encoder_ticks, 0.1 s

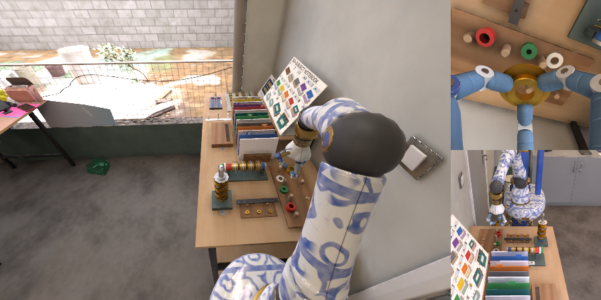R joints 22 22 4 99 -2 58 -7, 495 -146 176, 1 0 -100, 98 -18 1, 30, tips 0 -23 131, 20 10 132, -20 10 132. Torso joints 505. Base. Camera 23 146 735, 74 -4 -68, -5 -100 0
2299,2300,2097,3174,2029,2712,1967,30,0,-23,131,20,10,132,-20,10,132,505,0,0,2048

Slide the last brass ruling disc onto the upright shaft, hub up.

2266,2258,2132,3185,2026,2751,1928,15,0,-17,128,7,4,125,-7,5,125,505,0,0,2048
